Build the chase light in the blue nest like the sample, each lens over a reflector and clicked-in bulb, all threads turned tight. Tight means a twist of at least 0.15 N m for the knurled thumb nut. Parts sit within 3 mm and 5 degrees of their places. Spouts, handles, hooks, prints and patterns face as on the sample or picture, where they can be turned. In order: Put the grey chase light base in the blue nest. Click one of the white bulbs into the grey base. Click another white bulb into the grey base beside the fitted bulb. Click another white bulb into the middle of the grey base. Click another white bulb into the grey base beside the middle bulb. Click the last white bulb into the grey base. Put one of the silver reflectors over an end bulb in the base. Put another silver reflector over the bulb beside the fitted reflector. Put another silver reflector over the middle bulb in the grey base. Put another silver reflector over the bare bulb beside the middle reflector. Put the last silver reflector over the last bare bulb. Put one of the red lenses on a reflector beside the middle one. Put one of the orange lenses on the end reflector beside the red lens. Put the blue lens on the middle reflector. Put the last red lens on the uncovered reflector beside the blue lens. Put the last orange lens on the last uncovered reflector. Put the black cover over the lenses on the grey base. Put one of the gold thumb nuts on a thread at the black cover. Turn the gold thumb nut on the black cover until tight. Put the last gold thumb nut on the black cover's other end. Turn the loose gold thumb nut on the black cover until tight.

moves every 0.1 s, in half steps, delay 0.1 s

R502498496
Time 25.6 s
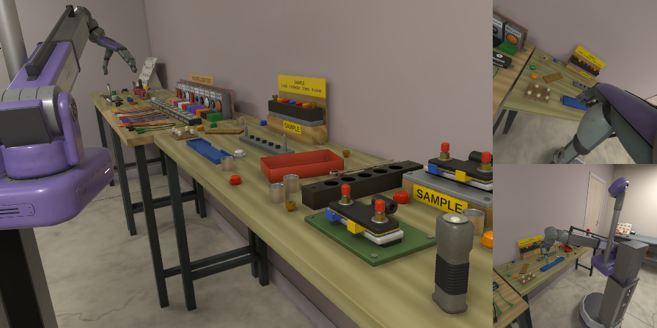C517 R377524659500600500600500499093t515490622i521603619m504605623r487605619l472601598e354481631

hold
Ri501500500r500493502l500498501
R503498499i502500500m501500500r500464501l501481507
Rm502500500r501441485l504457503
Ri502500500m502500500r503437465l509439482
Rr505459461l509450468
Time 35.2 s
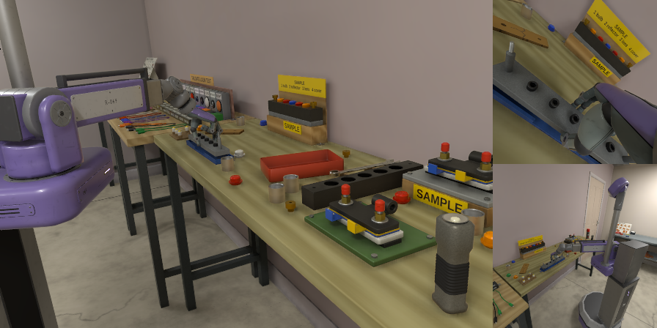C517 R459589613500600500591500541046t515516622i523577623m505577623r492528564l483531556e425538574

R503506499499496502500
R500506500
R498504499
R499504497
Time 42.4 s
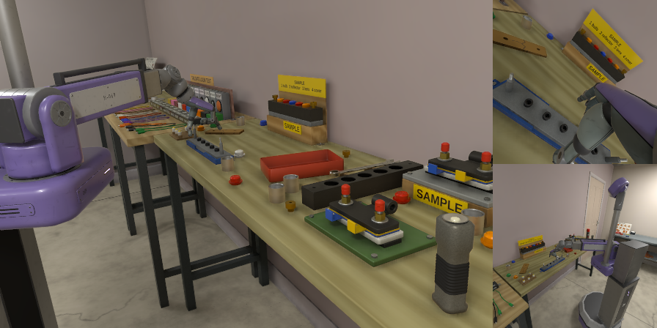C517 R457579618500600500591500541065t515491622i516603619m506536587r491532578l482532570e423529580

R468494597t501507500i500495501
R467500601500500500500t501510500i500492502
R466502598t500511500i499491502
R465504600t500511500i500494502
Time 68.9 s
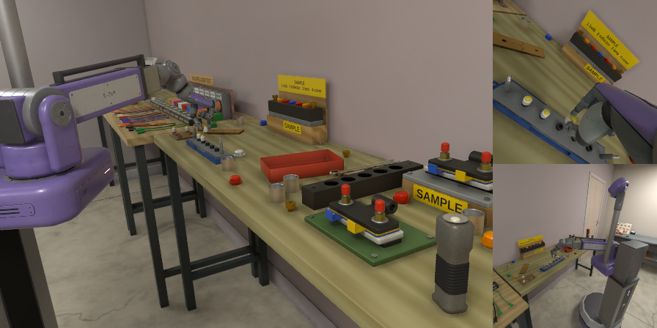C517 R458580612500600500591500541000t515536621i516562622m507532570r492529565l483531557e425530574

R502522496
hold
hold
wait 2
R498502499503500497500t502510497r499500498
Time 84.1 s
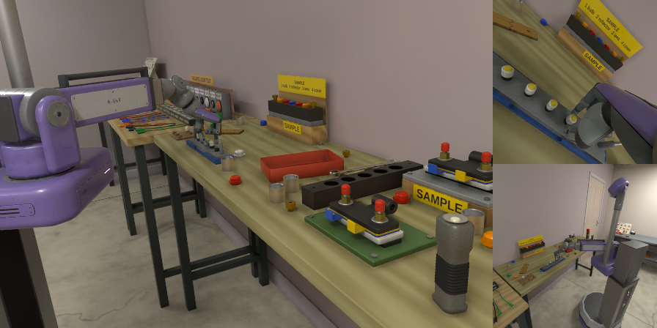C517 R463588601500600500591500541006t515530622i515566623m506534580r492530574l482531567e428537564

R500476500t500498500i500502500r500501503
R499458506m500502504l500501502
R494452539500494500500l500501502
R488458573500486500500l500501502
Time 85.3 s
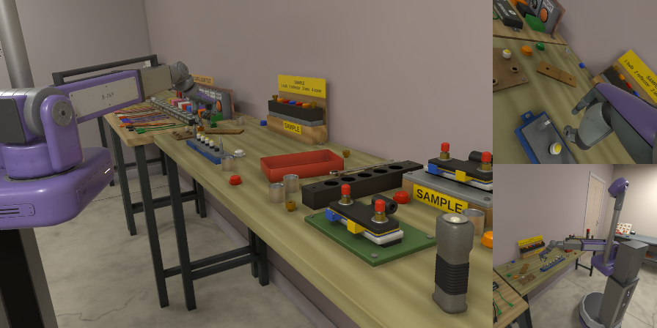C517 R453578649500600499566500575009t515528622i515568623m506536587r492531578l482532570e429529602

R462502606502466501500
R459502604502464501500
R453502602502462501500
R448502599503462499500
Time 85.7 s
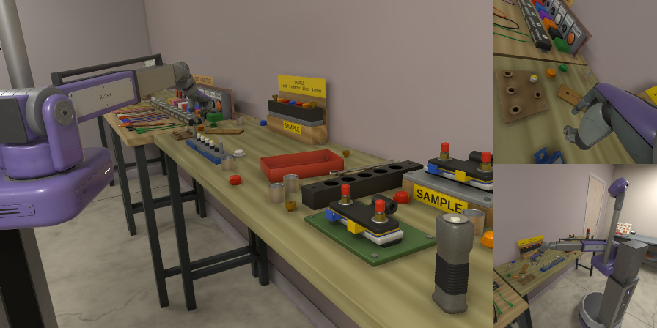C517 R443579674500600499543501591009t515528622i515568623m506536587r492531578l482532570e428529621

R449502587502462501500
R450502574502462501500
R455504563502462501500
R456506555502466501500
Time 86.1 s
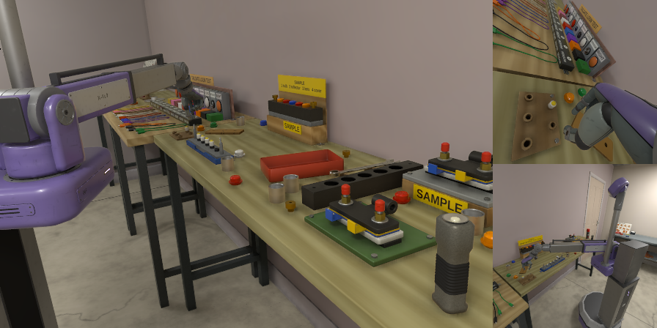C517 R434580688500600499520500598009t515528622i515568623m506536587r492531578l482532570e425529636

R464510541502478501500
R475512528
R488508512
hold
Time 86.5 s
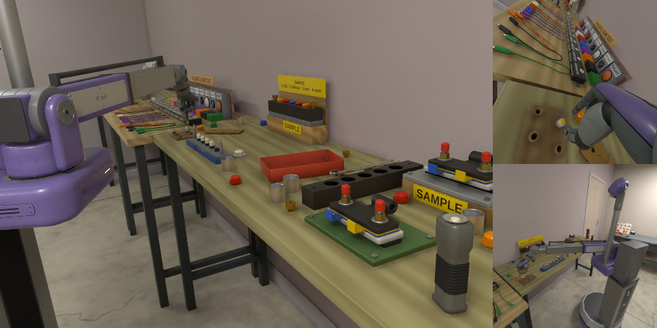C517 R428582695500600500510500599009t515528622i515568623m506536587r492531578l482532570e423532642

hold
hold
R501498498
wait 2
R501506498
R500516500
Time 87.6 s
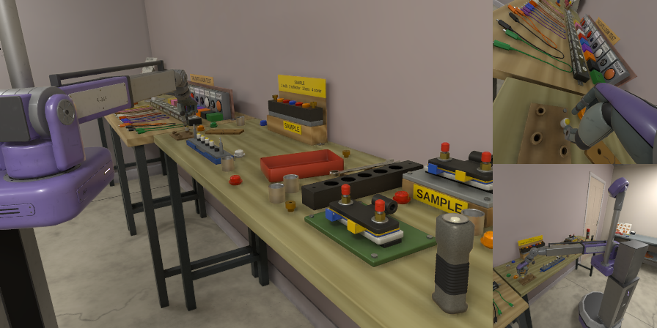C517 R428588695500600500510500599009t515528622i515568623m506536587r492531578l482532570e423537642

R501514498t500505500i500498500
R501510498
hold
Rt500504500i500496499
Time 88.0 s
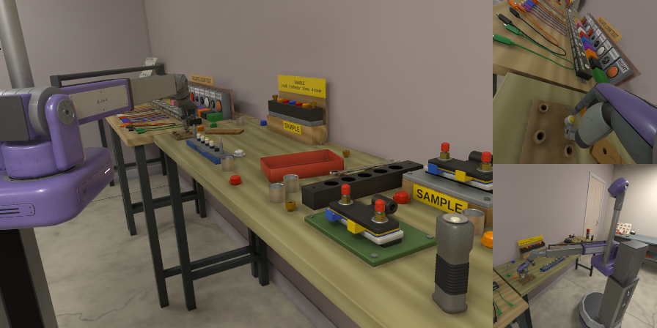C517 R428591696500600500510500599005t515532622i515566623m506536587r492531578l482532570e423540643

Rt500504500i501496499
Ri500497500
Rt500499500i500505501
Rt500504498i500499500m500499499r500500499l501500500
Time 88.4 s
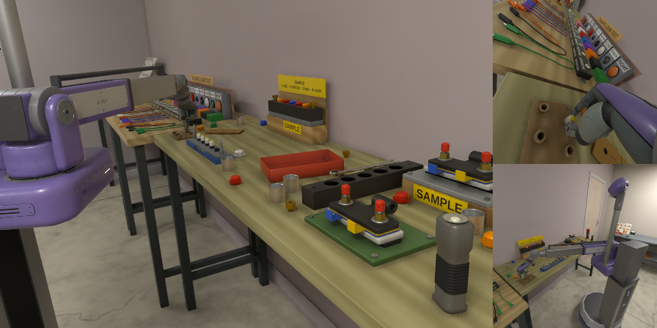C517 R428591696500600500510500599001t515534622i516564622m506536587r492531578l482532570e423539643

R501496498t501509496i501493498m500498496r500499496l501499496
R502478496t502514495i502487497l502499496
R503458493m500498496r500499496
R518448475500508500500t501512496m500498496r500499496l502500496
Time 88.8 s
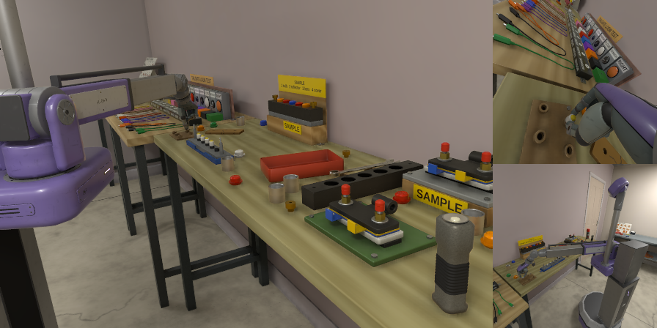C517 R428588695500600500510500599000t515537621i516564622m506535583r492530575l483531567e423536642

R533452455500518500500m500498496r500499496l501500496
R543468442500528500500t501510496m500499496r500499496
R544484439500536500500m500499496r500499496l501499496
R543492436500538500500m500499496r500499496l501500496
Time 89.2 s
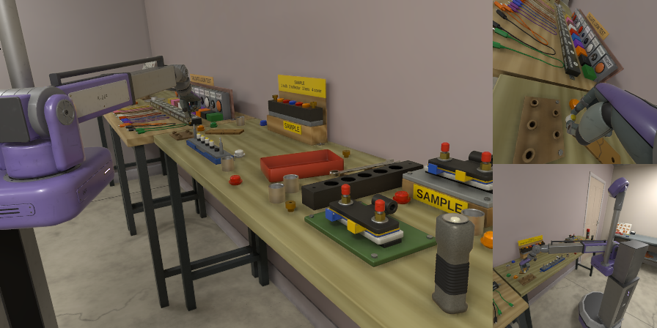C517 R435581686500600500525500597000t515538621i516564622m506533579r492529571l483531562e425530632

R542494433500538500500m500499496r500499496
R544494425500538500500m500499496r500499496l500500497
R545494417500538500500m500499496r500500496
R544494410498540499500
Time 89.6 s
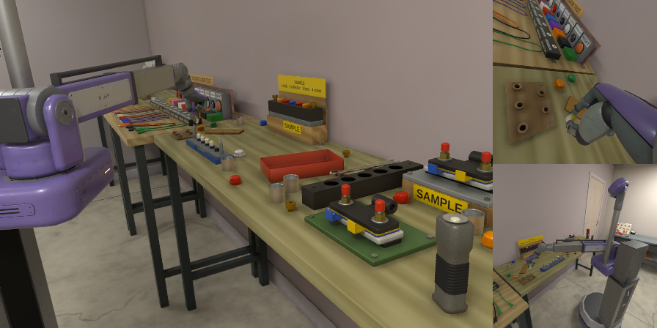C517 R446580670499600501554499584000t515538621i516564622m507532574r492528566l483531557e427530619

R543494407498540499500m500500497
R540494404498538499500
R537496400498538499500r500501498
R535496395498538499500
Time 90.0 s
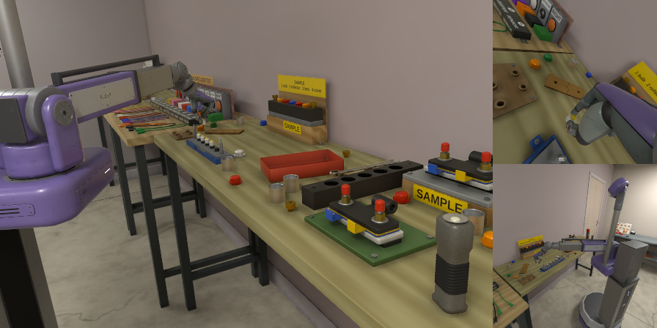C517 R453579653500600501572500569000t515538621i516564622m507532571r492528565l483531557e427529604

R534494393498538499500
R531494389498536499500
R529496388498536499500
R527496388498538499500
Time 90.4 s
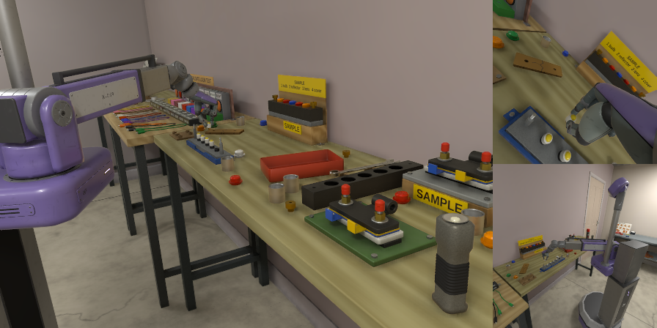C517 R460578631500600501588500547000t515538621i516564622m507532571r492529564l483531557e428528588

R523496388499540502500
R523496388499538502500
R522496390498536499500
R520504395498532499500
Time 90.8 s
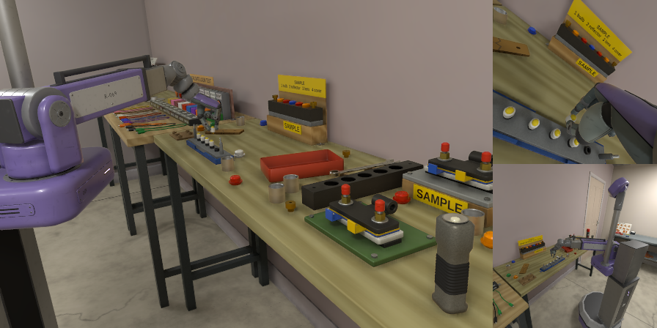C517 R465577607499600501598500522000t515538621i516564622m507532571r492529564l483531557e428528572

R515516406497524501500
R511526435497512501500
R506528466
R501520487498502499500
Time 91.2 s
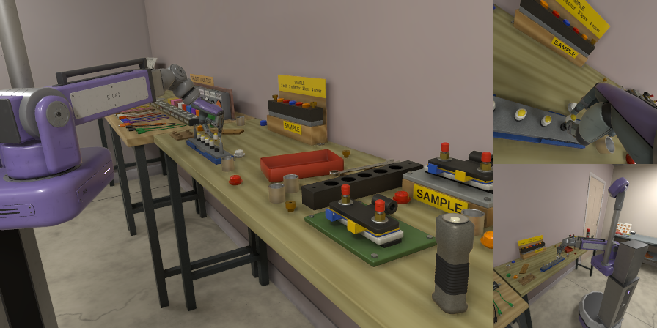C517 R468581591500600501600500508000t515538621i516564622m507532571r492529564l483531557e429532562

hold
hold
R501498498
hold
hold
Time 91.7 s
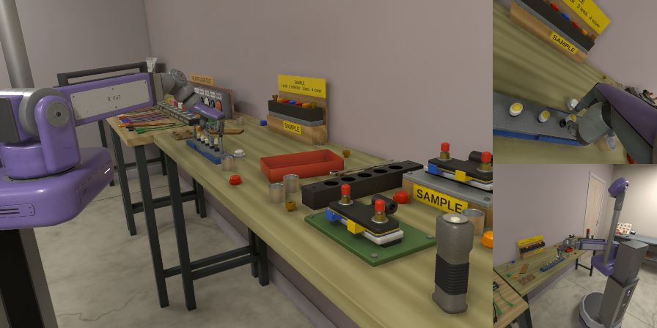C517 R468583590500600500600500507000t515538621i516564622m507532571r492529564l483531557e429533562

hold
R499500497502500496500
R497502497503500493500
R497504497504498491500
R499506497504498491500
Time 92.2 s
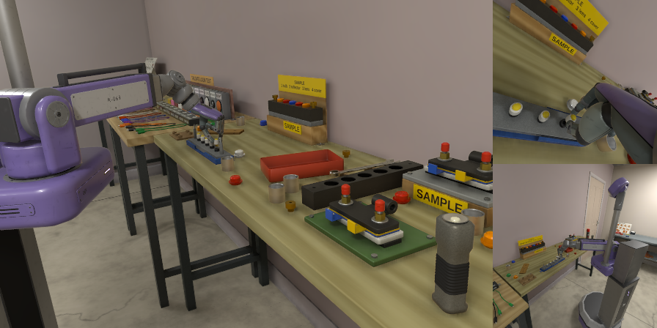C517 R468584590505600502600495507000t515538621i516564622m507532571r492529564l483531557e427534561

R499510497502500495500
R499512497
R499512497t502510497m500501499r499500498
R501510498
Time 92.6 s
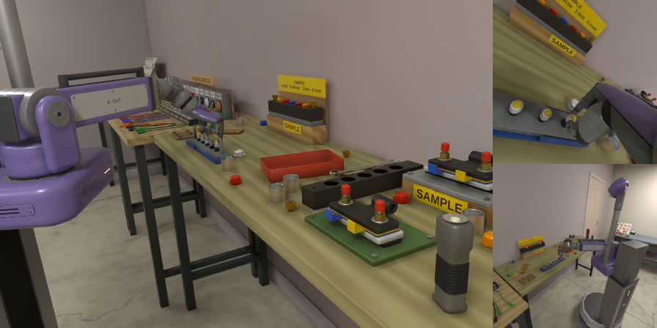C517 R468586590506600503600493507000t515537621i516564622m507532571r492529564l483531557e426537560

R501506498
hold
R501500498
hold
Rt502515494i501485497m500500501r500501499l501500501
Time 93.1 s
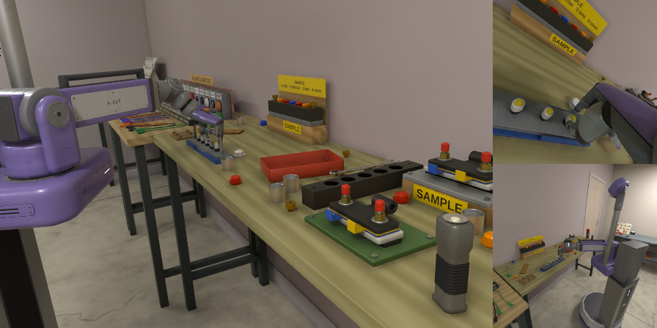C517 R468587590506600503600493507000t516537621i516563622m507533570r492529564l483531556e426537560

R501506498t504527486i504473490m500500502r500501500l501500502
R501512498t506535478i507463483
R501516498m501500500r500500499
R503520499t505536478i507461481m500500499l501500500
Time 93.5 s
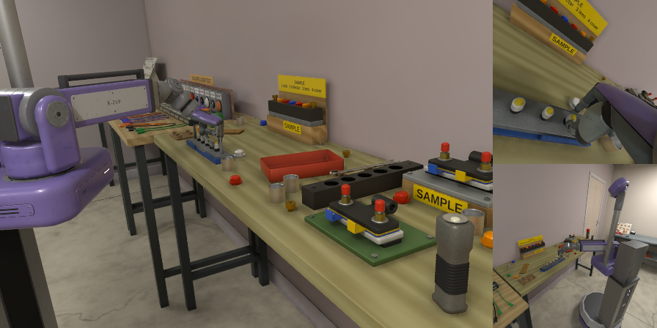C517 R468587590507600503599493507000t516539620i516563622m507533572r492529565l483531557e426538560

R503524499
R503526499m500500499
R503526497
hold
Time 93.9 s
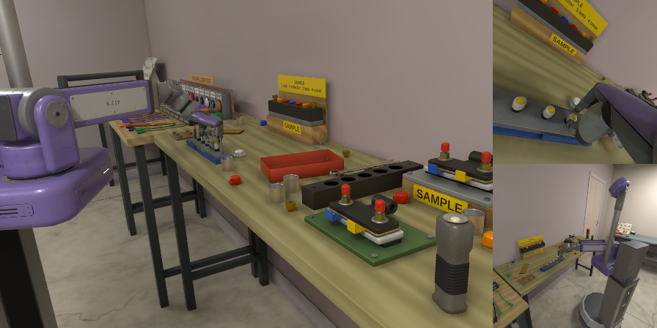C517 R468588590508600503599492507000t516539620i516563622m507533571r492529565l483531557e426539561

hold
R503514497
R503504497t504528486i506469488
R503502497t501510496i502489497
R503502497t500500499i500501500r500500501l500500501
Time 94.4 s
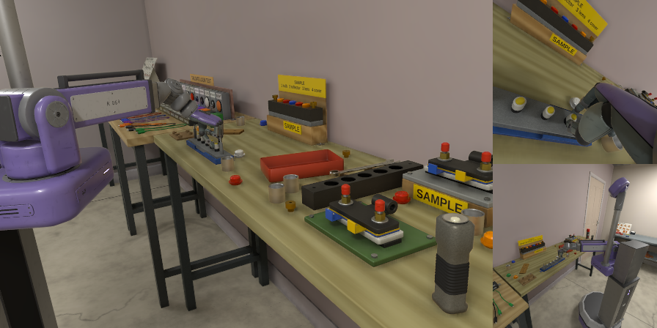C517 R468587590507600503599493507000t516538621i516563622m507533570r492529565l483531557e426538560

Rt500500499r500500501l500500501
Rt500500499i500501500r500500499l501500500
Ri500501500r500500499l500500499
Rt500501500i500502500
Rt500501500
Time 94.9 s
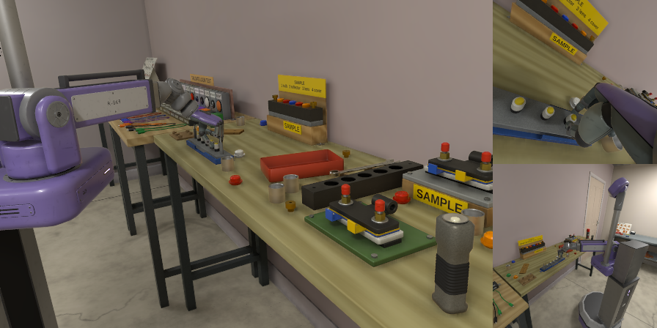C517 R468588590506600503600493507000t516536620i516566622m507533570r493529565l483530556e426538560

Rt499495502i499504501m499504516r499502513l499501513
Rt499496502i499502501l499502514
Rt499502500i500498500m499503513r499502510l500502512
Rt499496501i500498500m500501503l500501502
Rt500496500m500500502r500501501l500501502
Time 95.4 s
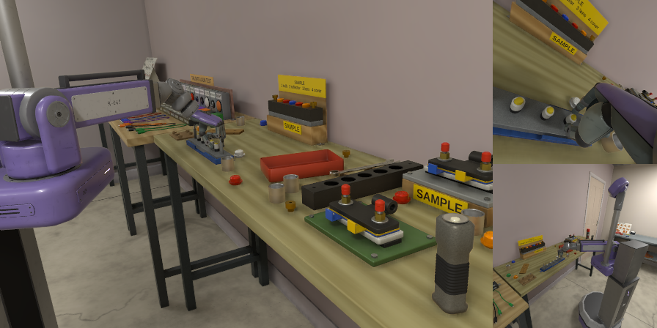C517 R468588590506600503600493507003t515534622i515567623m506536586r492531577l482532569e426538560

hold
hold
hold
R500484500498500504500
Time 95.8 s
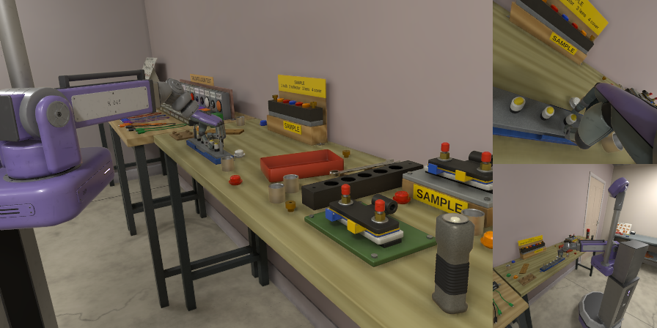C517 R468588590506600503600493507008t515529622i515567623m506536587r492532578l482532570e426538560

R501472498497500507500
R501468498496500509500
R501472498496500509500
R501484498
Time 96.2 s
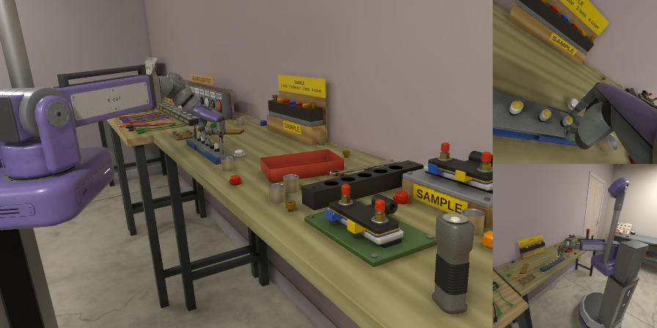C517 R468583590501600501600499507008t515529622i515567623m506536587r492532578l482533570e428532562

R501494498
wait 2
Rt500499500i500502500
Rt500491502i501511501m499506511
Rt500478503i503524500m498520527
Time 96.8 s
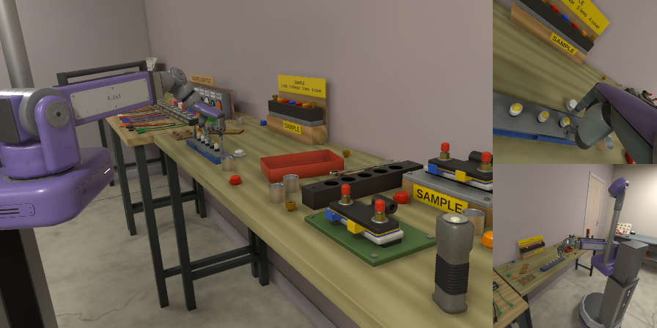C517 R468582590500600500600500507009t515528622i515568623m506536587r492532578l482533570e429532562

Rt500470501i506529497m499550534
Rt500472499i505525496m501560525
Rt500480497i506516496m502549511
Rt500489498m502527501
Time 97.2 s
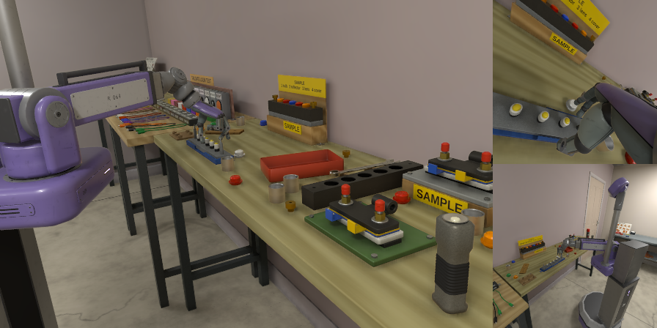C517 R468582590500600500600500507080t515498624i521598621m505588623r492532578l482533570e429532562

hold
hold
R501478498m500501500
R507458494
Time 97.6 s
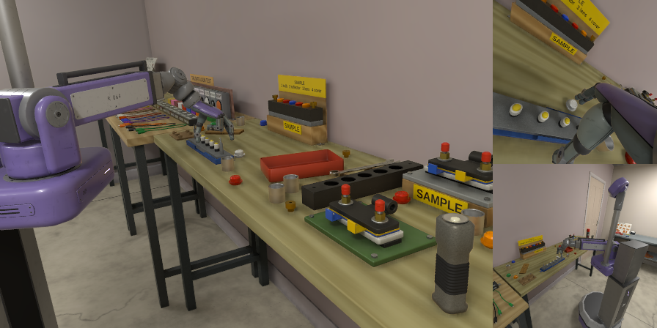C517 R468581590500600500600500507093t515490622i524603619m507605623r492532578l482533570e429531562

R533454480500496500500
R563464462500488500500t500502500i500499501m500498500
R583480451500482500500t500505500i500496502m500495500
R592494444500476500500t500508500i500493502m500492500
